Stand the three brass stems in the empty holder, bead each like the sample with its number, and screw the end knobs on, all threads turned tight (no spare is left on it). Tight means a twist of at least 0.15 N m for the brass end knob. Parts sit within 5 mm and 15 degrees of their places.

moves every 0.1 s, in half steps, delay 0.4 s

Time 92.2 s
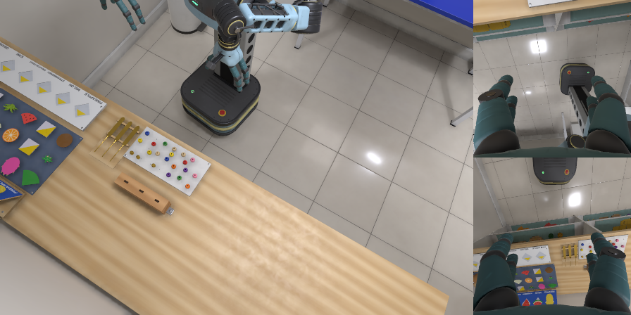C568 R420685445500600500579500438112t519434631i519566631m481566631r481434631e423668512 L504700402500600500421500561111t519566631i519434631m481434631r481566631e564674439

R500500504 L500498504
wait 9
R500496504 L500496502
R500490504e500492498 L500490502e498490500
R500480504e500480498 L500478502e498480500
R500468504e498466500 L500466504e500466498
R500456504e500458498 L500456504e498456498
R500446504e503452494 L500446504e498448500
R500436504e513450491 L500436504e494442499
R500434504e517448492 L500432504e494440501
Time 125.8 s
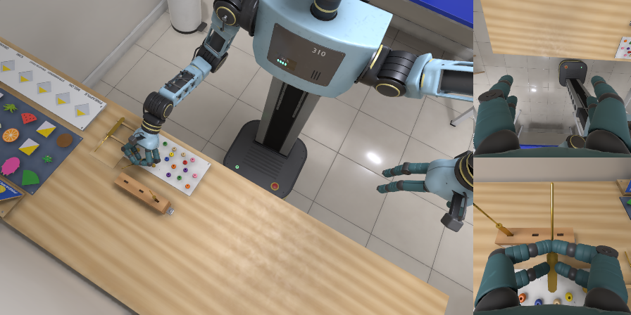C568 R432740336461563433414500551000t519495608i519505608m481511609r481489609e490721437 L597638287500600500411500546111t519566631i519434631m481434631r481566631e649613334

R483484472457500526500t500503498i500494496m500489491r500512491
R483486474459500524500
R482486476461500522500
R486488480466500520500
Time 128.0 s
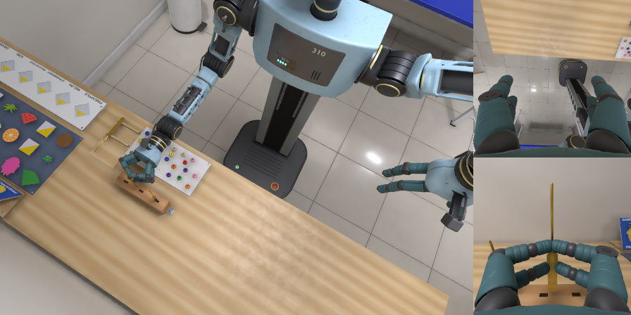C568 R428732321449500414414500551000t519495608i519505608m481511609r481489609e496723433 L597638287500600500411500546111t519566631i519434631m481434631r481566631e649613334

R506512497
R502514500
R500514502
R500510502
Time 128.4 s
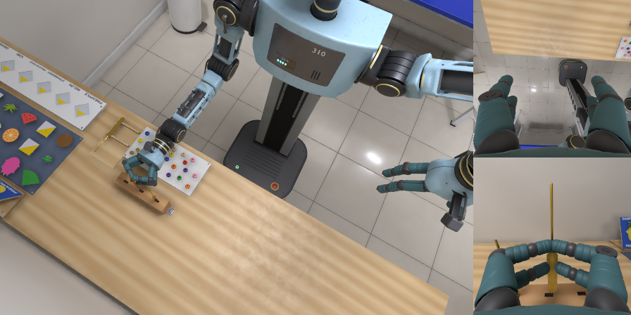C568 R431733318446501416416499554000t519495609i519505609m481511609r481489609e503724428 L597638287500600500411500546111t519566631i519434631m481434631r481566631e649613334

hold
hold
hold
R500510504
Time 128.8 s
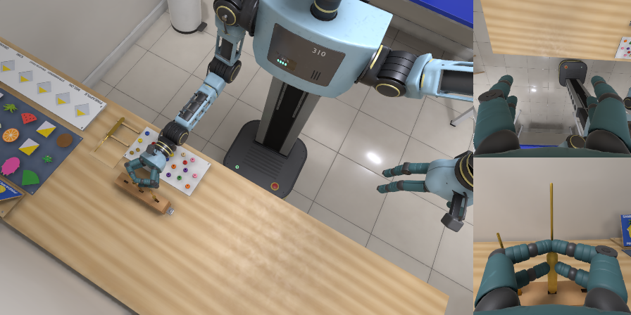C568 R432736318446501416416499554000t519495609i519505609m481511609r481489609e503724428 L597638287500600500411500546111t519566631i519434631m481434631r481566631e649613334

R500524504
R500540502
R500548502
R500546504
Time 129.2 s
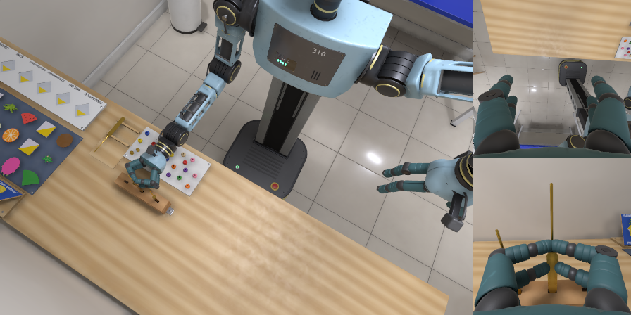C568 R432737318446501416416499554000t519495609i519505609m481511609r481489609e503724428 L597638287500600500411500546111t519566631i519434631m481434631r481566631e649613334

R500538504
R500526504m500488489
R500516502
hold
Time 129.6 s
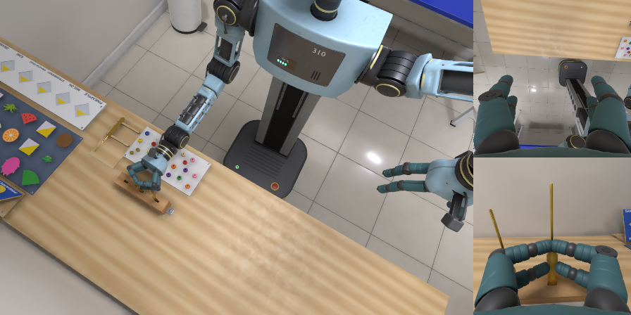C568 R432743317446501416416499554000t519495609i519505609m481511609r481489609e502724427 L597638287500600500411500546111t519566631i519434631m481434631r481566631e649613334

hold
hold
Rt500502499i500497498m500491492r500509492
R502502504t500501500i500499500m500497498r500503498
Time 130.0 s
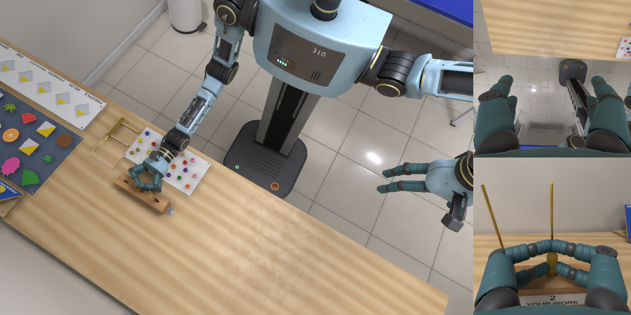C568 R432748317446501416416499554000t519495609i519505609m481511609r481489609e500724426 L597638287500600500411500546111t519566631i519434631m481434631r481566631e649613334

Rt500499500i500501500m500501500r500499500
Rt500496500i500503500m500504500r500496500
Rt500494500i500506500m500506500r500494500
R500498502t500488500i500512500m500509500r500491500
Rm500505500r500495500
Ri500508500
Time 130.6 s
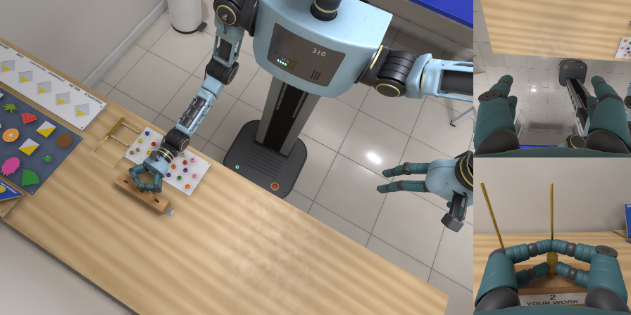C568 R432748318446501416416499554000t519495609i519506609m481511609r481489609e501724426 L597638287500600500411500546111t519566631i519434631m481434631r481566631e649613334

Rt500497500
hold
hold
hold
